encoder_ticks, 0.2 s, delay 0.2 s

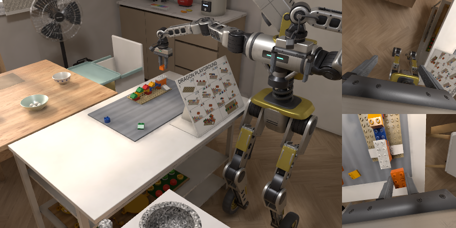R joints 90 119 -110 51 -77 74 -74, 1 -762 124, 0 -1 -100, 8 -100 1, 30. L joints 144 42 -103 112 135 -98 69, 308 147 446, 0 0 -100, 0 -100 0, 110. Torso joints 409. Base. Camera 1360 556 924, -63 -58 -52, -67 74 -1
3072,3398,793,2623,1172,2892,1201,30,3683,2522,878,3319,3588,932,2830,110,409,0,0,2048

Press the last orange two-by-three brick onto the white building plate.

3036,3397,821,2788,1144,2868,1415,0,3684,2522,878,3320,3588,933,2831,110,409,0,0,2048
